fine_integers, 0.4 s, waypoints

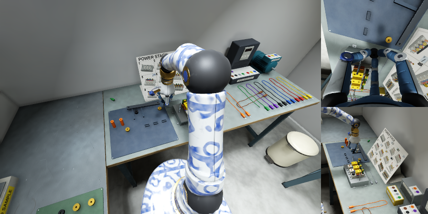R 523 -1 127, 1 1 -100, 99 -14 1, 17, tips 0 -18 146, 14 9 145, -13 9 146. Base. Camera 16 135 690, 64 -13 -76, -20 -98 0
52292,-72,12702,-23697,-20562,-236,1700,0,-1770,14650,1369,876,14541,-1296,860,14554,0,0,0

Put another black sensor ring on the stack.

48126,-8800,16433,-22139,-22252,-165,194,0,-919,14282,687,176,14140,-684,54,14160,-8,3,1
